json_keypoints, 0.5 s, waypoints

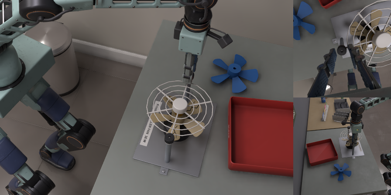R 573 217 152, 1 -1 -100, 22 -97 1, 35. Base. Camera 822 -453 1018, -29 50 -82, 86 51 0
{"arm": {"points": [571.6, 218.2, 271.5, 566.3, 244.4, 151.3, 578.7, 190.5, 151.8]}, "base": [0.0, 0.0, 0.000]}

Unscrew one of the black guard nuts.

{"arm": {"points": [571.9, 218.2, 271.5, 595.0, 233.6, 151.6, 550.0, 201.3, 151.5]}, "base": [0.2, 0.0, 0.000]}
